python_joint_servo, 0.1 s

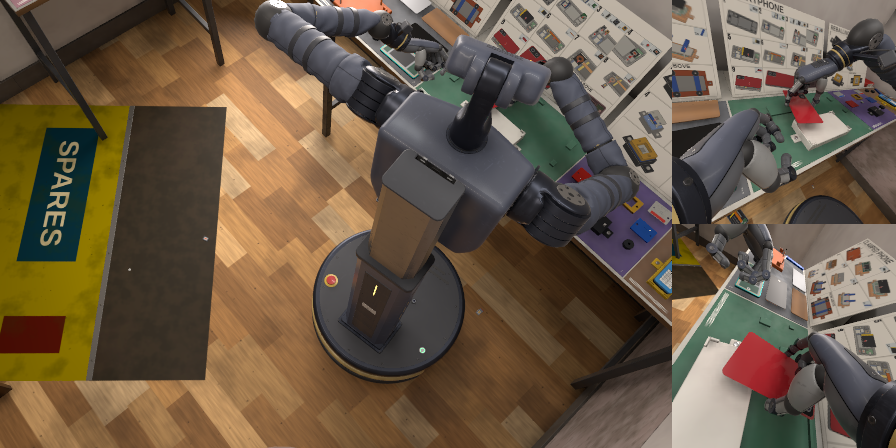R joints 57 19 -65 97 60 -67 4, 501 61 855, -4 3 -100, 45 90 1, 50, tips 15 2 124, 15 90 126, 6 45 63, -11 43 56, -22 42 51. L joints 43 84 -69 116 140 -31 -17, 399 218 881, -28 -72 -63, -93 37 0, 9, tips 18 -30 107, 18 -64 108, 6 -43 74, -10 -40 66, -21 -39 60. Torso joints 643. Base. Camera -596 -141 2164, 33 22 -92, 62 -79 4
right.servo_j([1.000, 0.336, -1.133, 1.695, 1.052, -1.173, 0.076])
right.gripper.move(0.050)
right.move_thumb(0.015, 0.002, 0.124)
right.move_index(0.015, 0.090, 0.126)
right.move_middle(0.006, 0.045, 0.063)
right.move_ring(-0.011, 0.043, 0.056)
right.move_little(-0.022, 0.042, 0.051)
left.servo_j([0.747, 1.462, -1.203, 2.022, 2.441, -0.544, -0.298])
left.gripper.move(0.009)
left.move_thumb(0.018, -0.030, 0.107)
left.move_index(0.018, -0.064, 0.108)
left.move_middle(0.006, -0.043, 0.074)
left.move_ring(-0.010, -0.040, 0.066)
left.move_little(-0.021, -0.039, 0.060)
torso.move(0.643)
base.move(0.000, 0.000, 0.000)

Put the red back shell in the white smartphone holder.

right.servo_j([1.023, 0.342, -1.130, 1.641, 1.274, -1.190, -0.258])
right.gripper.move(0.035)
right.move_thumb(0.015, 0.011, 0.124)
right.move_index(0.016, 0.081, 0.126)
right.move_middle(0.006, 0.045, 0.064)
right.move_little(-0.021, 0.041, 0.052)
left.move_index(0.017, -0.064, 0.108)
left.move_middle(0.006, -0.043, 0.075)
left.move_little(-0.021, -0.039, 0.059)
